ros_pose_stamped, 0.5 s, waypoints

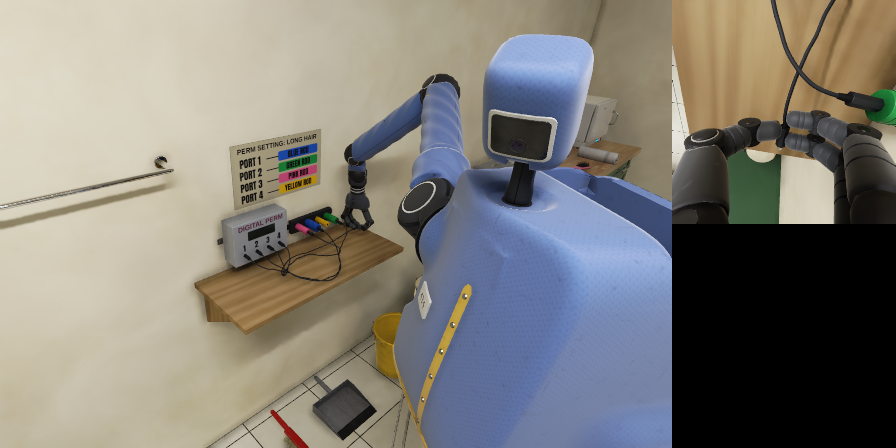R 53 -1057 941, -8 -7 -99, 69 -73 0, 4, tips 0 -14 158, 15 12 159, -15 12 160. Base. Camera 418 520 1778, -15 -88 -45, -99 15 3
pose: {position: {x: 0.0533, y: -1.0566, z: 0.9410}, orientation: {x: 0.928, y: 0.369, z: -0.048, w: 0.018}}
gripper: {position: 0.0037}
thumb: {thumb_x: 0.0000, thumb_y: -0.0141, thumb_z: 0.1579}
index: {index_x: 0.0152, index_y: 0.0118, index_z: 0.1589}
middle: {middle_x: -0.0152, middle_y: 0.0122, middle_z: 0.1599}
base: {forward: 0.0000, left: 0.0000, turn_left: 0.000}

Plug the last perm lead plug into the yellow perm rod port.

pose: {position: {x: 0.0712, y: -1.0039, z: 0.9952}, orientation: {x: 0.771, y: 0.635, z: -0.037, w: 0.021}}
gripper: {position: 0.0000}
thumb: {thumb_x: 0.0000, thumb_y: -0.0013, thumb_z: 0.1495}
index: {index_x: 0.0152, index_y: 0.0020, index_z: 0.1539}
middle: {middle_x: -0.0152, middle_y: -0.0002, middle_z: 0.1532}
